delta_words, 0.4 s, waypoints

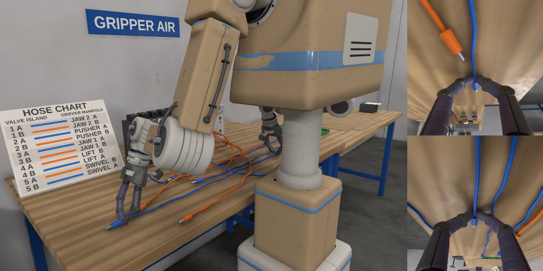R 305 400 1161, 27 93 26, -69 0 72, 3, tips 0 -11 146, 0 9 147. L -222 399 656, -27 93 -26, 69 0 -72, 2, tips 0 9 147, 0 -10 147. Base. Camera 416, -1 27 96, 100 3 0

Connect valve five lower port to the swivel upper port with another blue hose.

R left 1 up 16 away 1 tipaway 0 close 3t500507497i500491497 L up 17 away 3 close 2t500492496i500512496 B500500500
